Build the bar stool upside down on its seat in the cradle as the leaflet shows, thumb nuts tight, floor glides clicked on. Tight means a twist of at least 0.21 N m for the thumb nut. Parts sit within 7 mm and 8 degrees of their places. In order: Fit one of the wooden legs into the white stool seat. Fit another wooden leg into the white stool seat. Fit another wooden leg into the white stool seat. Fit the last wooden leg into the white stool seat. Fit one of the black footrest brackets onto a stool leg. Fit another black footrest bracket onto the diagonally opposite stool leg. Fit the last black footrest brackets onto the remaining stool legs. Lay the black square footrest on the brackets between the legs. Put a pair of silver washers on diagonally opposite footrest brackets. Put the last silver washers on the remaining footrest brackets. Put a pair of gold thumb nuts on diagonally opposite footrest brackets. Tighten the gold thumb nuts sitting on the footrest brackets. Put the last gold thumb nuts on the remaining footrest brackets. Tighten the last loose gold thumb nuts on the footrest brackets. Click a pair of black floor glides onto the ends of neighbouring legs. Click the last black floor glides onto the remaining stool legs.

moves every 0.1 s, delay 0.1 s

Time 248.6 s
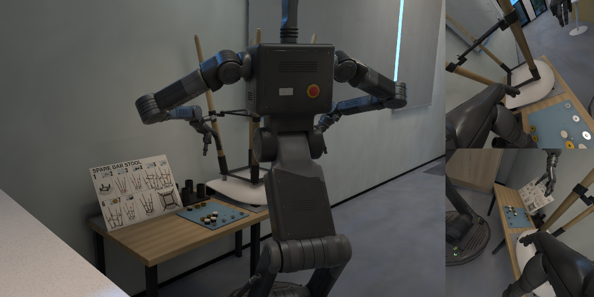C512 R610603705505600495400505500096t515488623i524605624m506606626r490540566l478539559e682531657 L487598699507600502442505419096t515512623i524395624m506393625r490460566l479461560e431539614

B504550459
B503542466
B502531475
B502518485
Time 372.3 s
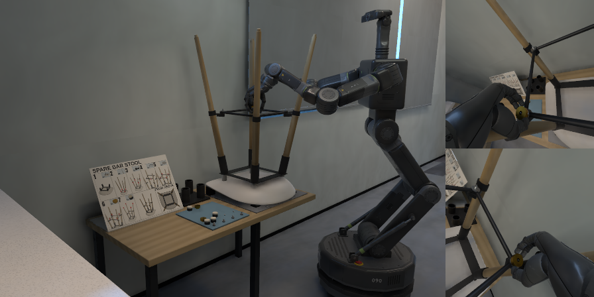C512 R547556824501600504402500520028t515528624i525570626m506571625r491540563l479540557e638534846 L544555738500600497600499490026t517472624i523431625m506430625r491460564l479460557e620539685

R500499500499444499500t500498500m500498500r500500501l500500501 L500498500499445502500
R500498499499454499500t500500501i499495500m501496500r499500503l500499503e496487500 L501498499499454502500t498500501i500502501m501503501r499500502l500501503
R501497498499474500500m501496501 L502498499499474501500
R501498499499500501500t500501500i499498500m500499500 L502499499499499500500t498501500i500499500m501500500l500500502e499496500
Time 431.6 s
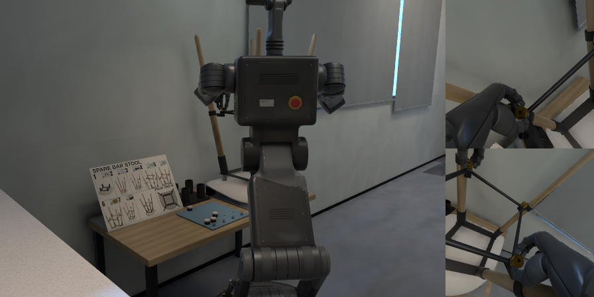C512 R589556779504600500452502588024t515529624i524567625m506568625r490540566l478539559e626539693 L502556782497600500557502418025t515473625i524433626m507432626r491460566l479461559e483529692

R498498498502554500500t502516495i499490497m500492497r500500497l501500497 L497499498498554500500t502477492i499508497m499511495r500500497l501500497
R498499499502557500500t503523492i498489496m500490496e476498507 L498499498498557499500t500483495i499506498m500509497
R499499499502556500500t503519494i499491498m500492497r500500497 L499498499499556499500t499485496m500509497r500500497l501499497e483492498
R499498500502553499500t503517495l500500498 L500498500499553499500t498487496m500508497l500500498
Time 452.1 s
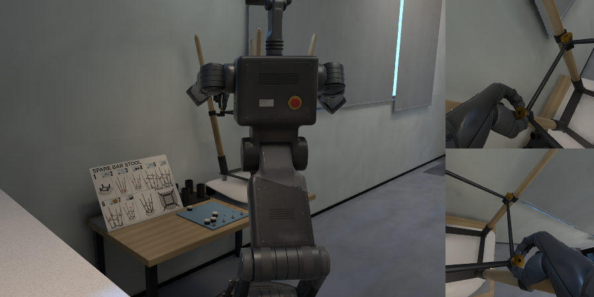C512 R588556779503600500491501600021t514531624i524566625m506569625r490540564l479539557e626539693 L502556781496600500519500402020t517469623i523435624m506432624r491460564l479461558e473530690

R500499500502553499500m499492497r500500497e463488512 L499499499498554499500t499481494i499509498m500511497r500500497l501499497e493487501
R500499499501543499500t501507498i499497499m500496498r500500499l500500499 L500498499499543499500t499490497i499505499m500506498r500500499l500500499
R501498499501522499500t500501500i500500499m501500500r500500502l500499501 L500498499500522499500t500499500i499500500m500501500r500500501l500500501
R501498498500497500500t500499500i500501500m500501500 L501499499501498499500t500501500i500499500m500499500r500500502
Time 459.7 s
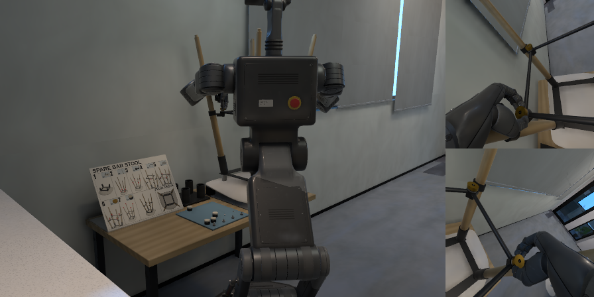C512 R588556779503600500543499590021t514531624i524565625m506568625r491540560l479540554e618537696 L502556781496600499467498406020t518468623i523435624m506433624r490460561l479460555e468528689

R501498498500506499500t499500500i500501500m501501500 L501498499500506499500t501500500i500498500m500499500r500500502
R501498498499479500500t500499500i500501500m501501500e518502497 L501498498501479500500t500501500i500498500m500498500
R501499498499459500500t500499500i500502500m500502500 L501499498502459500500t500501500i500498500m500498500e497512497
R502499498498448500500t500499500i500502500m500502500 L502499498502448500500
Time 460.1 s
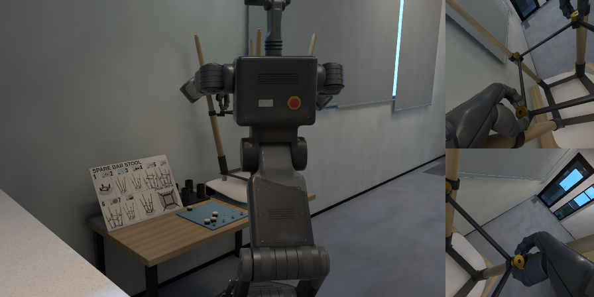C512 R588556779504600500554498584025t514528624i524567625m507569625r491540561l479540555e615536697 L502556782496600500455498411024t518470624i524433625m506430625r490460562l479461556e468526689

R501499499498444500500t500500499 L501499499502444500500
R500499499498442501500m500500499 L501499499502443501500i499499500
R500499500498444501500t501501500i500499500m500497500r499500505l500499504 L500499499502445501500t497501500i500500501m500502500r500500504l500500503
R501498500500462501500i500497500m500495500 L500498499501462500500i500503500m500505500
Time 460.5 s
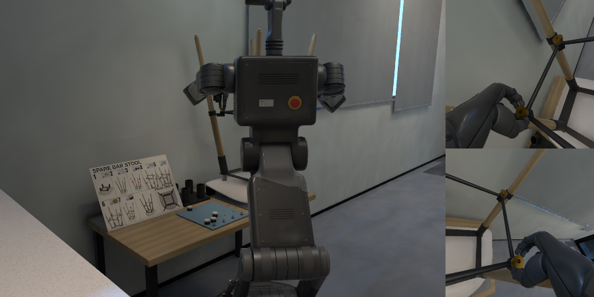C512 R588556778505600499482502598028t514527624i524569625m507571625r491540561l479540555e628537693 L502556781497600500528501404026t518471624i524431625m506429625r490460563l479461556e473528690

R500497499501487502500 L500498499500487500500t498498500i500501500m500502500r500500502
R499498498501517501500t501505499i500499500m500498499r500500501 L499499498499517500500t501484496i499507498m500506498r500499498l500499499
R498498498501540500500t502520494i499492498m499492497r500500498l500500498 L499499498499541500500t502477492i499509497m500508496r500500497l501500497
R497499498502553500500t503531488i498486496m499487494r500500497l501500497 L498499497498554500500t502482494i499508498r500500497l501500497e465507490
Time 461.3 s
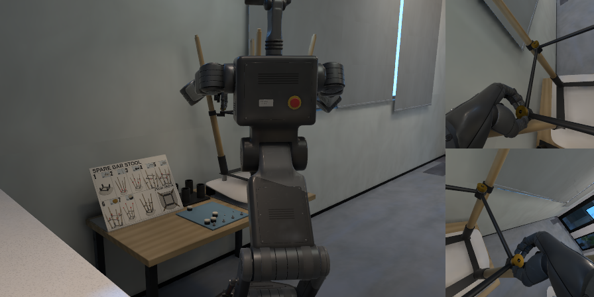C512 R588556779503600499533500594021t514531623i524567625m506567624r490540562l479540556e621537695 L502556781496600499477498403021t517468623i524432625m506432624r490460561l479461555e468528689

R500498498501520499500t500501500i500501500m499500500r500500502l500499501 L501498499500520499500t500499500i500499500m500499500r500500502l500500501
R501498498499495499500t500500499i500501500m500501500r500500502 L502498498500495499500t500500499i500498500m500498500r500500502
R501498498498471500500t500499499i500502499m500502499l500500501e524504495 L502499498501470500500t500500499i500498500m500497500
R501499499498454500500t500499500i500502500m500502499l500500501 L502499498502453501500t500500499i500498500e500512497
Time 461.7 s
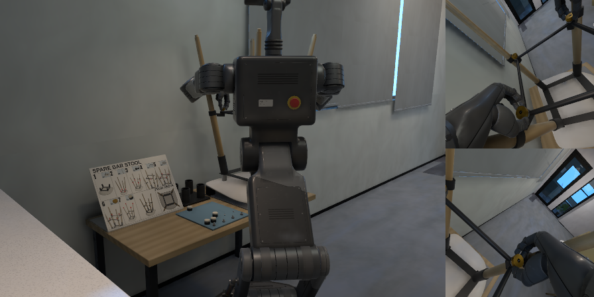C512 R588556779504600500560498580024t513530624i524569625m506569625r490540562l479539556e614535697 L502556781497600500449498414025t517471624i524431625m506431625r491460562l479461555e468525689

R501499499499445500500t500499500 L501499498502445501500
R501498499498443501500t500499500 L501498499502443500500i500501500
R501499499498442501500i500499500m500499500 L500499500502441500500
R500498500499450501500t502500501i500495500m500497501r500500503l501500503 L500498500502450501500t498501501i500503500m500504500r499500504l500500504
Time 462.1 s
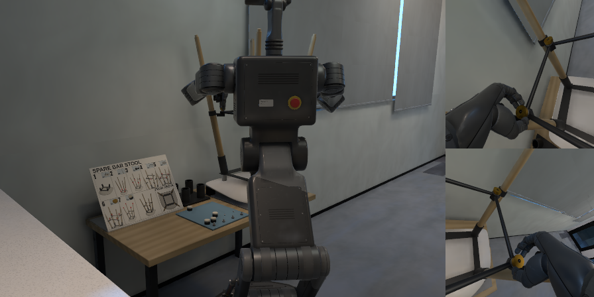C512 R588556778504600499494501600028t513528623i524571625m506571624r490540563l478539557e627537693 L502556781497600499517500401027t517471623i524430625m506429625r491460562l479461555e471528690

R500498500500471501500 L500498499502471501500t498504501i500504500
R499498499501499501500m500496501 L499498498500499501500m500505500
R499498498501528500500t501510497i499496498m500496498 L497499498499528500500t501490498i499504499m500504498r500499500
R498499497501547500500t502521493i498491497m500492496r500500497l500500497 L497499498498547500500t502474492i498510497m500511496r500500497l500500498e466508491
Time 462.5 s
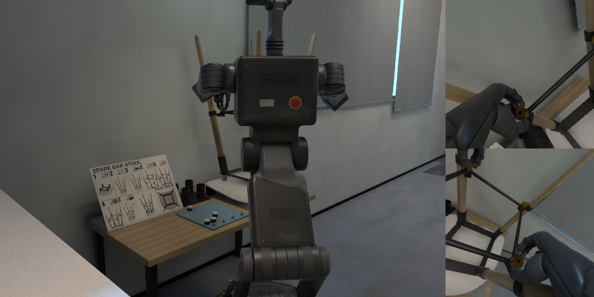C512 R589556779504600500454502589025t515527624i524566625m506568626r490540566l479539559e630536693 L503556782497600500555502417026t515474624i524434625m506432625r490460566l479461559e480526692

R498499498502556500500t502517495i499493498m500493497 L498499498498556500500t503468487i498514495m500514494l501500497
R498498499503557500500t502517495i499491498m500490497r500500497 L499499498498557500500t501474490i499512496m500512495r500500497
R499497500502554499500t502517495i499490498r500500497l501501498 L499499499499554499500t501478492m500513495r500500497l501499498e488492498
R500498499502548499500t501514496i499492498m500491497l501500498 L500498500499548499500t500484495i499509498m500509497l500500498
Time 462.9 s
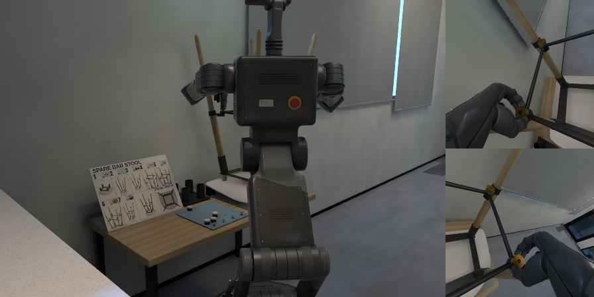C512 R588556778503600500523500597021t515531623i524565625m506568625r490540563l479539557e623538694 L502556781496600499487499401020t516469623i524435625m506433625r490460563l479461557e469528689

R500498499501531499500t501506499i499497499m500497499r500500501l501500500 L500498500500531499500t500493498i499503499m500503499r500500501l500501500
R500498498500511500500t500499500i500501500m500501500l500499501 L501498499500511499500t500499500i499499500m500499500l500500501
R501498498499485500500i500502500m500501500 L501499498501485500500t500500499i500498500m500498500
R501498498499464500500t501499500i500502500m500502500e530507493 L501499498501464500500t500500499i500498500m500498500l500500501
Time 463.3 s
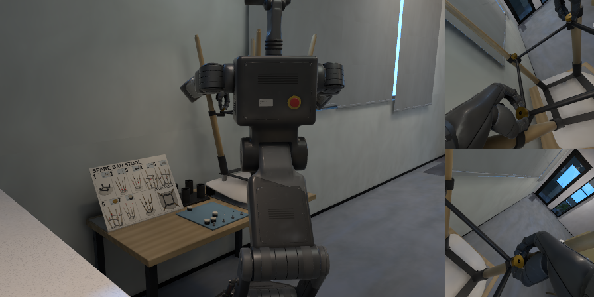C512 R588556779503600500563498578023t514529624i524566625m506569626r490540562l479539556e613535697 L502556781496600500446498416023t517471624i524435625m506433625r490460562l479461556e469525690

R501499499499451500500t500498500i500502500 L501499498502451500500t500501499i500498500m500498500e503510499
R501499499498446500500i500501500 L501498499502446500500t500501500
R501499499498442500500m500499500 L501499499502443500500
R501499499498442501500t500499500r500500502l500500503 L501499500502442501500t499503501i500498500r500500503l501500502
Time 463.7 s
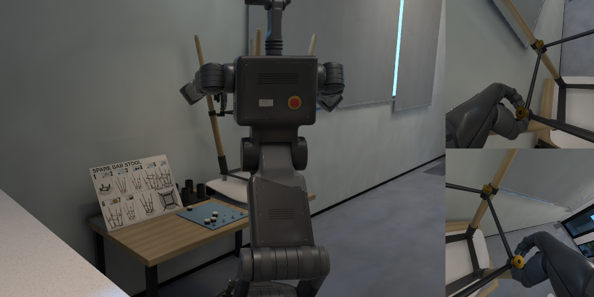C512 R588556778504600499508500600028t515527624i524568625m506571626r490540563l479539556e626537694 L502556781497600500503500400027t516472623i524431625m506429625r490460563l478461557e469528689

R501498500499456501500r500500503 L500499499502456501500t499500501m500504500l501500503
Rt501508498i499496499m500496498r500501502l500501502 L500498498501478501500t499499501
R499499498501508501500t501520494i498490497m500490496r500501498l500501498 L498499498499508501500t499501500m500499500l500500501
R498498498501535500500t503531489i498485496m499486495r500500497l501500497 L499499498498535500500t501484495i499508498m500507497r500500499l500500499
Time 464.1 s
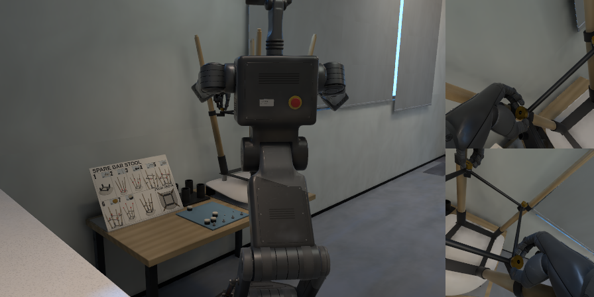C512 R589556779504600499451502587026t516527624i524567625m506569625r490540565l479539559e630535693 L502556782497600501558502419028t515473624i524430625m506431625r490460566l479461559e481526692

R498498498502551500500t502527491i499488497m499488496r500500497l501501497 L498499498498551500500t503470488i498515496m499514494r500500497l500500497e465508491
R498498499502557499500t503524491r500500497l501501498 L498499498498557499500t504465484i498518495m499518493l501500497
R499498499502556500500t503522491r500500497l500500498 L499499499498556499500t502468486i498515496r500500497l501499497e480496495
R500498500502553500500t503517494i498492497m500491496r500500497l500500498 L499498499499553499500t501470487r500500497
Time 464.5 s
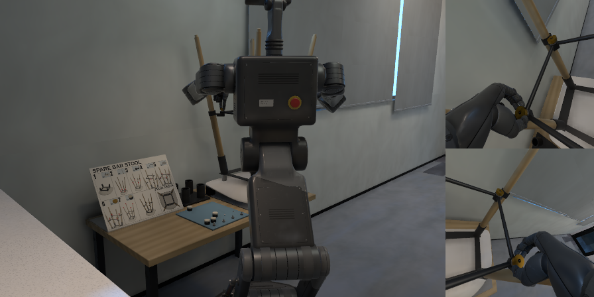C512 R588556778503600500509500600020t515532623i524565625m506568625r490540561l479540555e626537694 L502556781496600499502499400019t517467623i523435624m506432624r490460563l479461557e470528689

R500498499502544499500t503511497i498494499m500493498r500500497l500500498 L500498499499545499500t500473489i499512497m500514495l500500498
R501498498501526499500t502508498i499496499m500495498l500501498 L500498499500527499500t499478492i499508498m500511497r500500497l500500498
R501498498500509499500t502506499i499496499m500495499r499501498l500501498 Lt498484494i499505498m501508497l500500498
Rt502505499 Lt497489496i500502499m501505498r500499497l500499498
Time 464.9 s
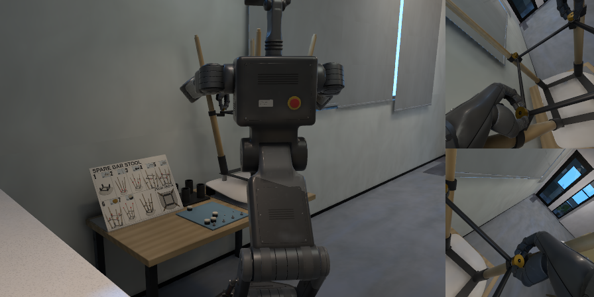C512 R588556779503600500563498577022t515531623i524566625m506569625r491540558l479540553e613535697 L502556781496600500446498416019t517469623i523436624m505433625r490460560l479460554e469525690

Rt502505499i499497499r500501499l500501499 Lt496493498i500501500m500504499l500499498
Rt502504499m499496498r500501499 Lt497494498i500501500m500503499
Rt501502499i500499499m500498499 Lt499497500i500501500m500502500
R500499498500498500500t499500500i501500500m500501500r500499500l500499500 L501499499500499500500t501499500i500500499m501500500r500501501l500501501
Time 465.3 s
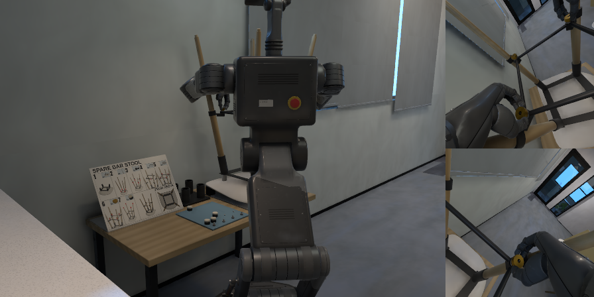C512 R588555779504600500564498577022t515530624i524566625m506568625r490542557l478542551e613534697 L502556781497600500445498417021t516470624i523435625m506433625r490459557l478459552e468525689

R500499498499485500500t499499500i500501500r500499501 L501499499500486500500t501500500i500499500m500499500
R500499498498467500500t500498500i500502500m500502500e528504494 L501499499501468500500t501500499i500498500m500498500
R501499499498453501500t500498500i499502500m500502500 L501499498502453501500t500501499i500497500m500498499
R501499498498446501500t500498500m500502500 L501499498502446501500m500498500
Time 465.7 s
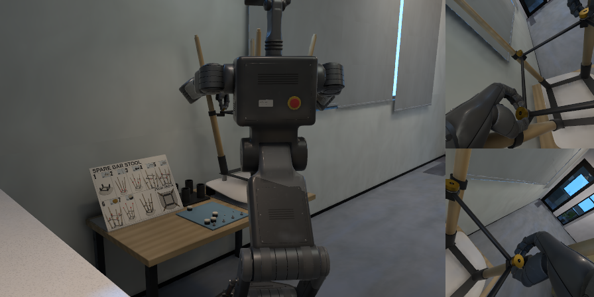C512 R588555779504600499547499588026t515528624i524568625m506570625r490541557l478541551e618536696 L502556781497600500462498407024t517472624i523434624m506431625r490460558l478460553e467526689

R501500498498443501500 L501499499502443500500t500501500
R501499499498441501500t500497500m500499500r500500503l501500501 L500499500502442500500
R500499500499453501500t500501500i500496500m500495500r500499509l501498508 L500498499502453500500t498500501i500501501m500504500r500500508l501501507
R499498500501474501500 L500498498501474501500
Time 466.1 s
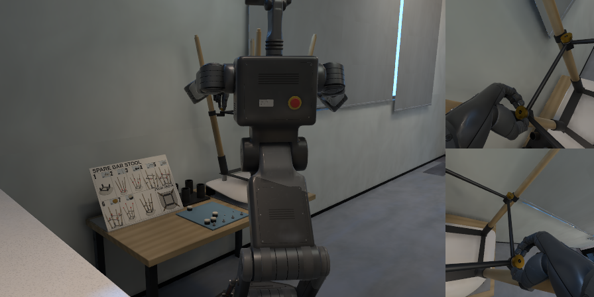C512 R588556778505600499472503596030t515526624i523569625m506572625r490541558l478541552e630536693 L502556781497600500538501408028t516473623i524431624m506429625r490460558l478460553e475526691

R499498499501502501500t500499500i500499500m500498500r500500505 L499499498500502501500t499499501i500502501m500499500
R499498498501530500500t501511498i500496499m500495498r500501500l500500501 L498499498498530500500t500494499i500501500m500504499r500499501l500500501
R498498498501549500500t502524493i499490497m499490496r500500497l500501498 L498499497498548499500t502483495i499506498m499509497r500500498l500500498
R498498498502557500500t504530488i498486495m499486494r500500497l501500497 L498499498498556499500t502480493i499508497m499511496r500500497l501500497
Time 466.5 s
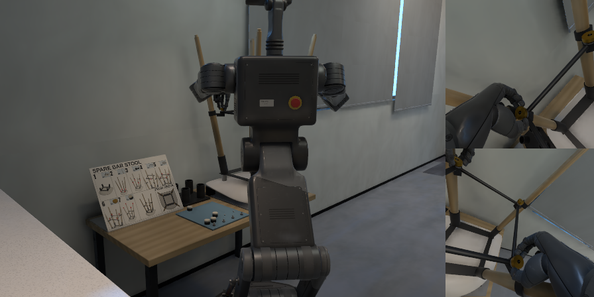C512 R589556779504600499467502594025t515527624i524567625m506568625r490540566l479539559e630536693 L502556782496600500543501410025t515471624i524433625m506430625r490460566l479461560e476526691

R498498499503557500500t505525491i498488496m499487495r500500497l501501497 L499499499498557499500t500485495i499506498m500509497r500500497e480499494
R500498500503553499500t505521493m500486495r500500497l501501498 L500498500499554499500t499483494i499508498m500511496r500500497l501499497
R501498499502547499500t504513496i499492498m500490497r500500498l500500499 L500498499500548499500t499487496i499506499m500508498l500500498
R501498498501530499500t502505499i500498500m500496499r500500501l500499500 L501498499500530499500t500495499i500502500m500502500r500500501l500500501
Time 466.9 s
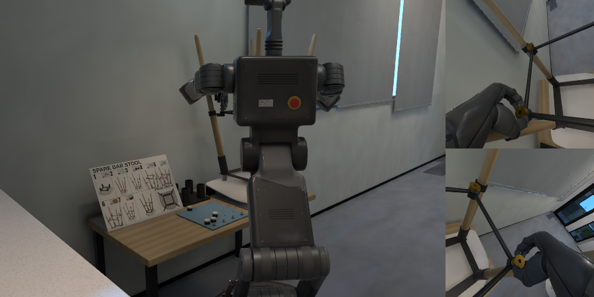C512 R588556779503600500541499591020t512531623i524564624m506568625r490540562l479540556e620536696 L502556781496600499469498405020t517468623i523434624m506433624r490460562l479461556e467527689

R502498497500509500500t501500500i500502500m499500500l500499501 L501498499500509499500t500500499i500499500m500499500
R502498497499483500500t501499500i500503500m499500499e516501497 L502498498501483500500t499500500i500498500m500498500
R502499498498463500500t501498500i499503500m499501499l500500501 L502499498501463500500t499500500i500498500m500497500
R502499498498450500500 L502499498502450500500t499500500
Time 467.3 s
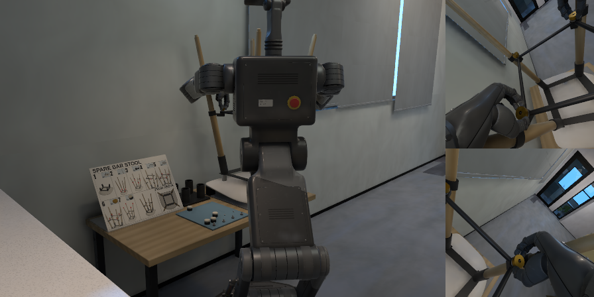C512 R588556779503600500556498583023t513530623i524566625m506570626r490540562l479539556e616535697 L502556781496600500453498412023t518471624i523433625m506432625r491460563l479461557e468526689

R501499498498444500500 L501499499502445500500
R501499499498441501500m500499500 L501499500502443500500t500499499
R500499499498441501500t502498501i500501500m501500500r500500503l500500503 L500498500502443500500t498501500i500498500m501500500r500500503l500500503
R500498499500457501500t502501501m501496500 L500498499502458501500t497500501i500498501m501504501
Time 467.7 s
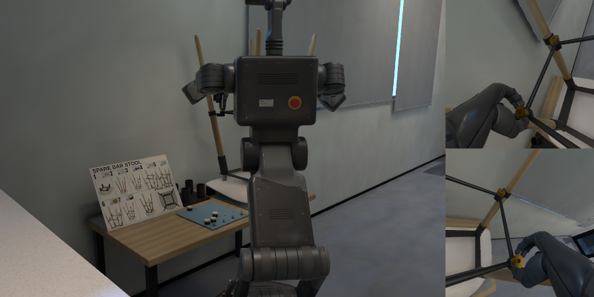C512 R588556778504600499486502599026t513529623i523568625m506571625r490540563l479539557e628536693 L502556781497600500524500403025t517470624i523431625m506429625r491460563l479461557e472527690

Rt501498501 L500498498501480501500
R499498499i500501500m500496500 Lt499500500m500501499
R498498499500501501500t500503499m500499500 L499499498499502500500t502483494i499509498m499509496r499499498l500500498
R499498499501516500500t502521494i499491498m499492497r500500499l501500499 L499499498499517500500t504469487i498516495m499516493r500500497
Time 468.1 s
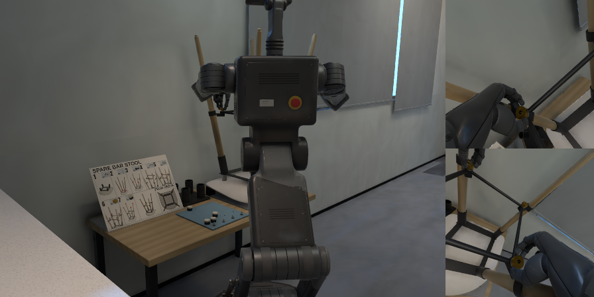C512 R588556779504600500451502587028t515526625i523570625m507568625r490540566l478539559e630535693 L502555781497600501558502419027t515471624i523429626m507430626r491460566l479461560e481525692

R499499498501537500500t503532488i498485496m499487494r500500497l501500497 L500499499499537500500t504465483i498518494m499519492r500500497l501500497
R498499498502551500500t503533486i499485496m499485493 L499499498498551499500t503470486i499516495m500518493r500500497e465507490
R498498499502556500500t505533485i499487496m499482492r500500497l501500497 L499498499498556499500t500475490i499512497m500515495r500500497l501499497
R500498500502556499500t509533485m499480491r500500497 L499498499498555499500t499477491m500514495r500500497
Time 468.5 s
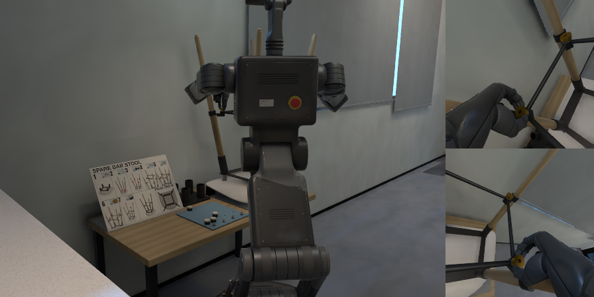C512 R588556778503600499491501600020t511532623i523564624m506568625r490540563l479539557e628537693 L502556781496600500519500402019t518467623i523433624m505432625r490460563l479461557e471528690

R501498500502553499500t512532486m499478491l500500498 L501498499499552499500t499474490m500514495r500500497l500500498e494491500
R502498499502543499500t509519494i498494499m499486496 L501498499499542499500t499484494i499507498m500508497r500500499l500500499
R503498498501524500500t503503499i499500500m499497499r500500501l500500501 L502498499500524500500t499497499i500501500m500501500r500500501l500500501
R504498497t502499500i500502500m499500499 Lt498500500i500499500m500498500
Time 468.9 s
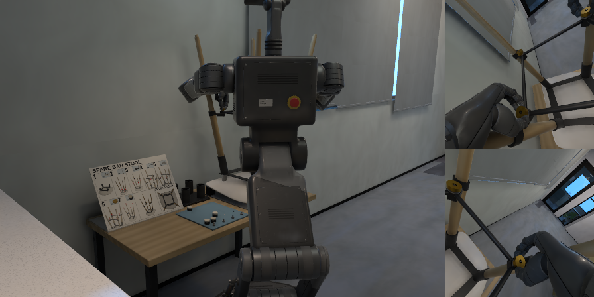C512 R587556779503600500558498582018t506533623i524562624m508570626r491540560l479539555e615535697 L501556781497600500451498413019t520468624i523434625m505434624r490460560l479460554e467525689

R504498497500501500500t503498500i500503500m499500499 L502498498500500500500t497501500i500498500m500497501
R504498497499492500500t502498500i500503500m499500499 L501499498500491500500t498500499i500497500m500496500
R503499498499474500500t501498500i500503500m499501500e524504495 L500499498501473500500t498501499i500497500
R502499498498457500500t501498500i499501500 L501499498501458501500i500499500m500499500e500510498
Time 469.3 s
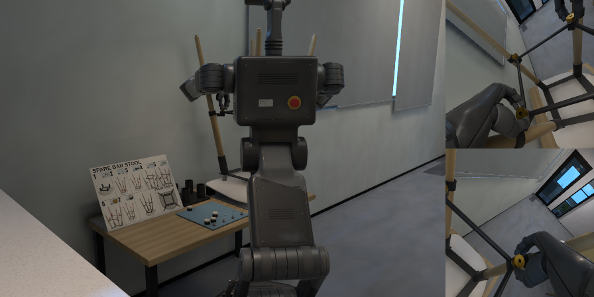C512 R588555779503600500560498580025t508530623i525566624m507572625r491540562l479539556e614534697 L502556781497600500448498414025t519471624i523432625m505431625r491460561l479460555e468525689

R501500498498447500500m500499500 L501499498502448501500i500501500m500501500
R500499498498443501500m500498500 L502499499502444500500t499502500m501501500r500500501l500500501
R500499499498441501500m500497500 L501499500502442501500t499503501r500500502
R500498499499445501500t506500502i500500501m500497500r499500504l500500504 L501499499502446501500t497501501i500498500m501502500r500500505l500501504
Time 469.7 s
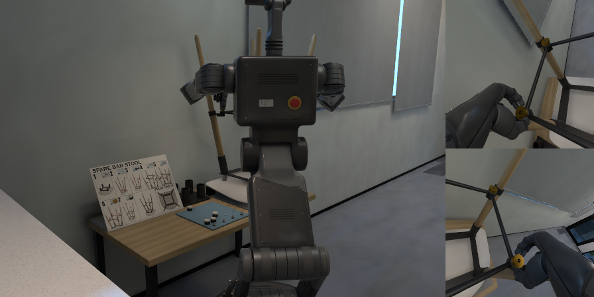C512 R588556778504600499499501600027t509528623i524568624m507571625r491540562l479539556e627537694 L502556781497600500512500401027t518472623i524431625m505430625r491460561l479460556e470527689

R500498500500466502500t506501502i500503501m500495500 L500499498501467501500t498498501m501504501
Rt505502501m500495500 Lm500499500
R498497498t502501500i500499500m499500500 Lt500497499i500501500m500502499
R497498497501506500500t502518495i499490498m499493497r500501499l500500499 L499499498500506500500t501484495i499509499m499509497r499500498l500499498
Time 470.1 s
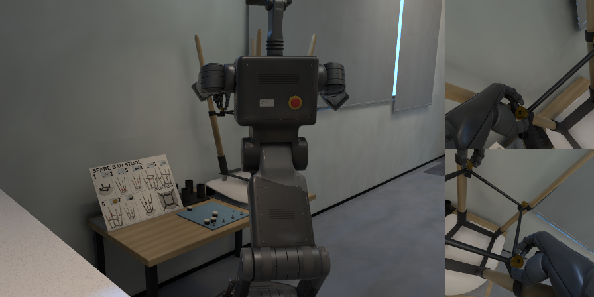C512 R589556779503600499451502587027t514527625i524570625m507568626r490540566l479539560e630535693 L502556782497600500558502419027t515472624i524430625m507430626r491460566l479461559e480525692

R498498498501524500500t503531488i498483496m499486494r500500497l501500497 L499499498499525500500t503470487i498516496m499516494r500500497l501500497
R499499499502543500500t504535484i498484494m500483492 L500499498498544500500t504468486i498517495m499518493r500500497l501500497e468507492
R499498499502554500500t505530487i498488496m500483493r500500497l501501497 L499498498498554500500t502472488i499514495r500500497l501500497
R500498500502557499500t509528489i498490497r500500497 L499498499498557499500i499515495r500500497
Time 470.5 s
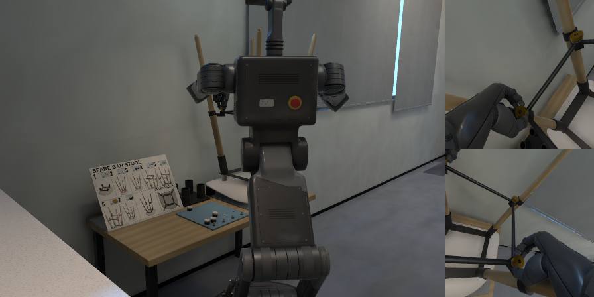C512 R588556778503600499479501598020t510531623i524563624m506568625r490540563l479539557e630537693 L502556781496600499530501405019t519467623i523433625m505432625r490460563l479461557e473527690

R501498500502555499500t514524492i498492498m499484495l500500498 L501498499499554499500t496471487i498517495m501516494r500500497l500500498e487495497
R503497499502552499500t516518495i498496499m498488496r500500498l500500498 L502498499499550499500t497473488i498515495m501513494l500500498
R501497498502536500500t509508499i499498499m499495499r500500499l500500499 L502498498500535499500t496487496i499506498m501505498r500499500l500500499
Rt498500500i500500499m500500499r500500501l500500501 Lt498500500i501499500m500498500r500500502l500500501
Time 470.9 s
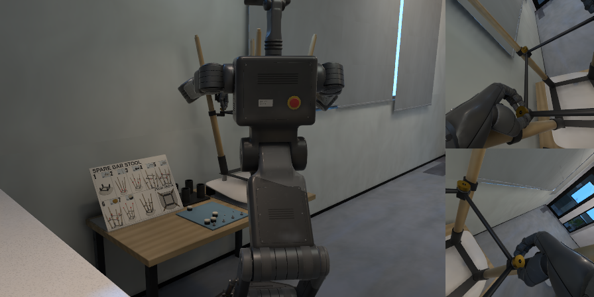C512 R587556779503600500551498586018t505533623i525562624m508570626r490540560l479540555e617535697 L501556782496600499458498409017t525466623i523434625m505436624r490460560l479461554e467525689

Rt497499499i500501500m500499499 Lt495501500i501499500m500496501
R504498497499499500500t498498499i500502500m499500499 L503498497500499501500t495502500i500498500m500496501
R503499497498485500500t499498499i500502500m500500499e513500498 L501499498500485501500t497502500i500497500m500498500
R503499498498467500500t499496500i500503500m500502500 L500499499501467501500t498502500i500498500m500499500
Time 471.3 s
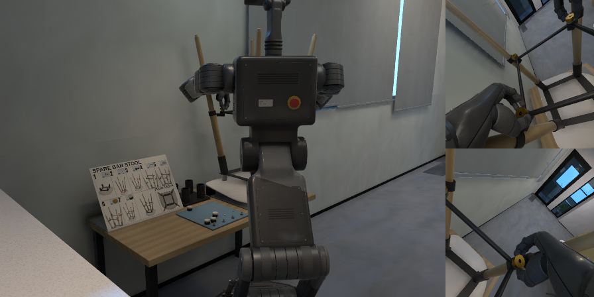C512 R587555779503600501563498578022t503531622i525564624m508573626r490540561l478540555e614534697 L502556781497600500446499416021t524469623i524432625m505432625r491460562l479461555e468525689

R503500498498452500500i499503500m500503500 L500499498502453500500i500501500
R502500498498445500500m500502500 L501499498502446500500
R501500499498442501500m500499500 L502499499502443500500t499502500m500501500l501500501
R500499500498440501500m500496500 L501498500502441501500
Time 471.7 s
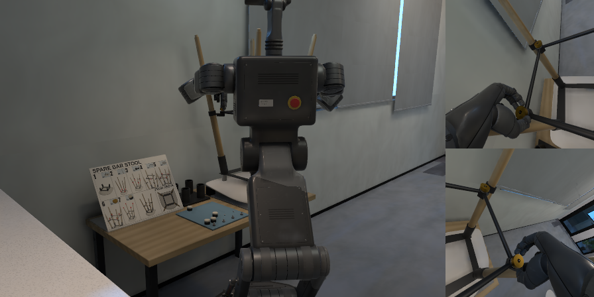C512 R588556778504600499511500599029t502528622i525568624m508575626r490540561l478540555e626536694 L502556781497600500500500400024t522470623i524432625m505430625r491460562l479461555e468527689

R500498500499452501500i500499500 L500498499502453501500
R499497499501474502500 L500498498501475501500m500502499
Rt506496502m499499500r500500502l501500502 Lm500502499
Rt509496502i500501501 Lm500503499
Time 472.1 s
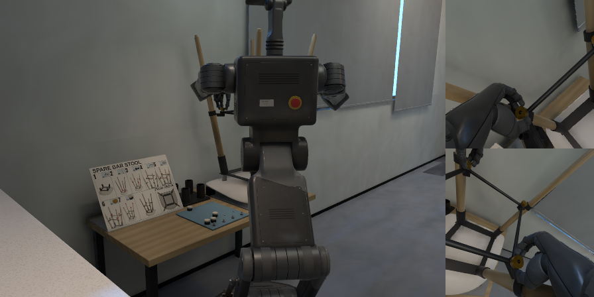C512 R589556779504600499451502587027t502527622i524567624m508571626r490540561l478540555e630535693 L503555782497600501558502419026t522472623i524432625m505431625r491460562l479461556e480524692

Rt511503502i499498501m499494500r500500504l500499504 Lt493500502i500503501m501499501r499500504l500500504
Li500498501
Ri499496500m500494499 Lt495498500
Rt502508498i499497499l501501499 Lt500493498i499504499m501504499r500499500l499500500
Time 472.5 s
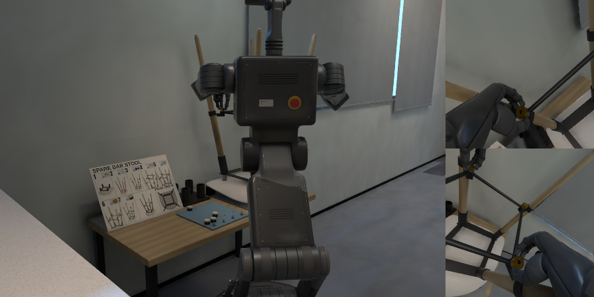C512 R588555779503600500450501587025t513527625i524566625m507567626r490540565l478539559e631535693 L502555781496600500559502419027t516473625i524432626m506430625r490460565l479461559e480524692

Rt502517494i499493498m499492496r500500497l501501497 Lt502480493i499513497m500512496r500500497l500500498
Rt502521493i499492498m499490496 L499499499t503470487i498519494m500518493l501500497
Rt502519494i499493498r500500497l501500497 Lt504467485i498519494m499518493r500500497
Rt501514496i500495499m500492497r500500497 Lt503469486i497517494r500500497l501499498
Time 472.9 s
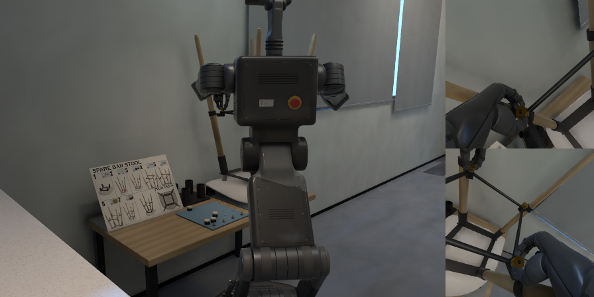C512 R588556779503600500450502587021t514529624i523563625m506567625r490540563l479540557e631535693 L502556781496600500559502419020t516468623i524434625m506432625r490460564l479461557e481524692

Ri500496499l500500498 Lt502471488i497516495m499516494l501500498
Rr500500497l500500498 Lt502474490i497514496m500514495r500500497l500500498
Rt501513497m499493498l500500498 Lt501477491i498513496m500512495l500500498
Rt501512497i499497499r500501497l500501498 Lt501480493i499511497m501511496r500499497l500500498
Rl500501498 Lt501483494i499510497m500509496l500499498
